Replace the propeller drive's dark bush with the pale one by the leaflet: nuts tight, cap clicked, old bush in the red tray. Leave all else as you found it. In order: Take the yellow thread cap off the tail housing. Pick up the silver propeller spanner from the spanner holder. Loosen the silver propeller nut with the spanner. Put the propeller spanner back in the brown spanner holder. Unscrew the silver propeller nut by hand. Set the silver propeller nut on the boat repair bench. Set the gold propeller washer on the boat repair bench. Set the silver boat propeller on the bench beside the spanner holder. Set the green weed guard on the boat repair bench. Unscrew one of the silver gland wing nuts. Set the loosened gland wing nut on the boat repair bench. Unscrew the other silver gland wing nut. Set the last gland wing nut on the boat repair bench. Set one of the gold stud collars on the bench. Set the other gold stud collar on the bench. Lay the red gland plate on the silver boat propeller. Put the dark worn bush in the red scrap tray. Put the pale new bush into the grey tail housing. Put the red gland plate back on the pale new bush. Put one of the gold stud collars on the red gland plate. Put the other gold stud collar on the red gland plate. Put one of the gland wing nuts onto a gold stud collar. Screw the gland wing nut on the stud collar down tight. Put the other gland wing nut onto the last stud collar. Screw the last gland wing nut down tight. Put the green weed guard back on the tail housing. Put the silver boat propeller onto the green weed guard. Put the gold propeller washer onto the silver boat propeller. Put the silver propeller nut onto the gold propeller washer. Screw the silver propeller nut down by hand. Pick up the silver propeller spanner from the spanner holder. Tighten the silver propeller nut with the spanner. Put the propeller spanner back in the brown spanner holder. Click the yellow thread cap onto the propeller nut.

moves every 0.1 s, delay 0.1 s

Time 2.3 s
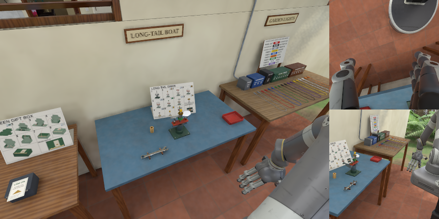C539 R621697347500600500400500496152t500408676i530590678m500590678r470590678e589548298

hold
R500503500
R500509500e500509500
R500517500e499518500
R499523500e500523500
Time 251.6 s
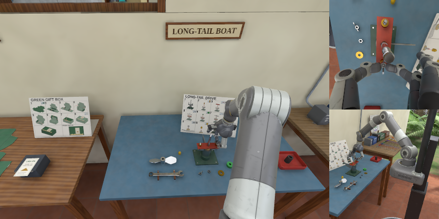C539 R582693411490599503495496600009t500481658i530595676m500513660r470601675e566564333

R500497500t500495500m500505500
R500495500t500489500i500514493m500513500r500511493
R500493500t500483503i500517491m500520502r500516489
R499492500t500481510i500521488m500526514r500513491
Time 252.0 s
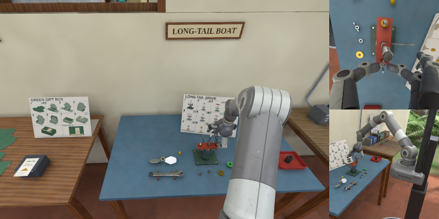C539 R583691411490599503495496600018t500477658i530597675m500518660r470604673e566563333

R498494504498500495500t500479518i500518488m500518516
R498496509497500490500i500513490r500506495
R497498513497500492500i500508493m500505506r500506495
R499500512
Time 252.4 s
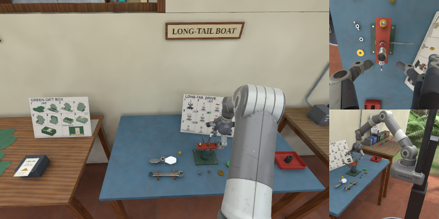C539 R582689412497600501495499600066t500454673i530620661m500543675r470617664e561563334

R502501507t500499501r500505496
Rt500501499r500505496
R499500500
hold
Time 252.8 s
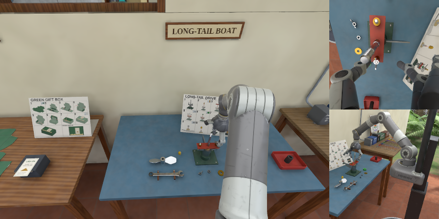C539 R582689416500600500495500600074t500449677i530624657m500546678r470622660e559565336

R499500501r500502498
R492500504
R485500508
R486501513
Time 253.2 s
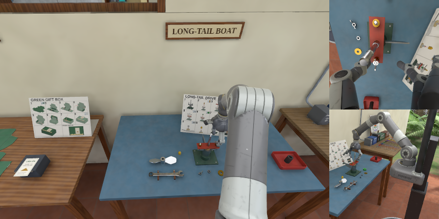C539 R580689416500600500495500600072t500451676i530624657m500546678r470623659e558566337

R491501516
R498500518
R505500519t500502500
R512500515t500503500
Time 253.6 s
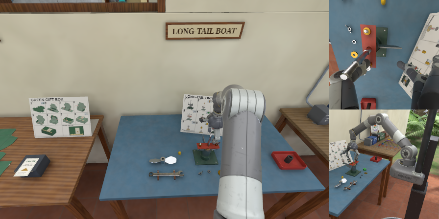C539 R576689423500600499495501600074t500449676i530624657m500546678r470623659e556570341

R517500509
R520500502t500504500
R521500495
R517500488
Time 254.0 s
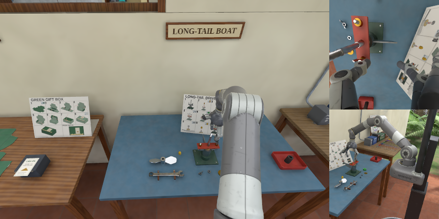C539 R582689427500600499495501600071t500452676i530624657m500546678r470623659e559575343

R511500482
R502500480t500498500
R496501480t500496500
R489501484
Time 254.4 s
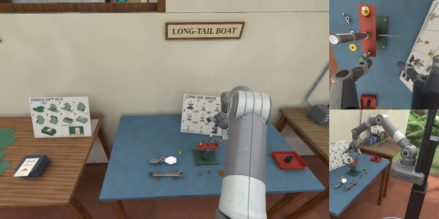C539 R587689422500600500495500600068t500455676i530624657m500546678r470623659e561570339

R483500490500500500500t500495500
R480500497t500495500
R479500504t500496500
R483500511
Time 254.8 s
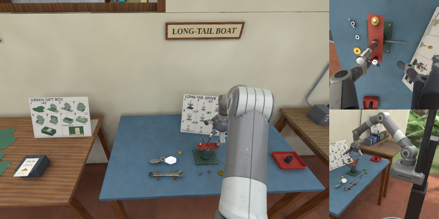C539 R581689417500600500495500600072t500451676i530624657m500546678r470623659e559566337

R489500517
R498500519
R505501518t500503500
R512500515t500504500
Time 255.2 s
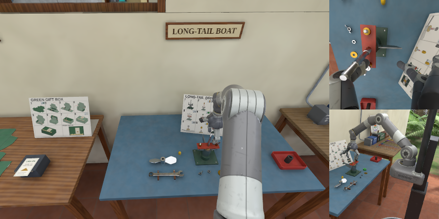C539 R576689423500600500495500600076t500447676i530624657m500546678r470623659e557570340

R517500510t500505500
R521500502t500505500
R521501495t500505500
R517500488
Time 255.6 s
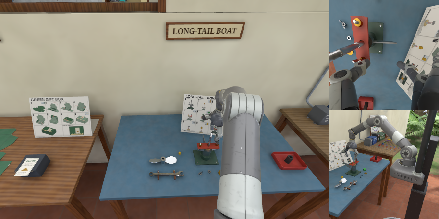C539 R581689427500600500495500600073t500450676i530624657m500546678r470623659e560575343

R511500482
R503500480t500498500
R496501480t500496500
R489501484t500495500
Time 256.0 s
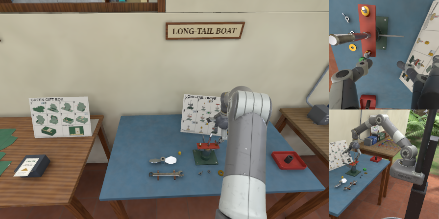C539 R587690422500600500495500600067t500456676i530624657m500546678r470623659e562571340

R483500489t500494500
R480500497
R480500505t500496500
R483501511
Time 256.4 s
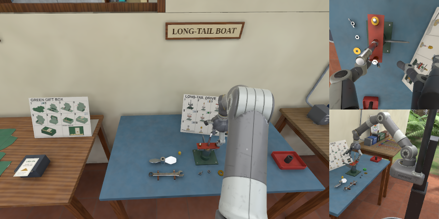C539 R581690417500600500495500600072t500451676i530624657m500546678r470623659e559566337

R489501516t500499501
R497500519t500501501
R505500518t500503501
R512500514t500505500
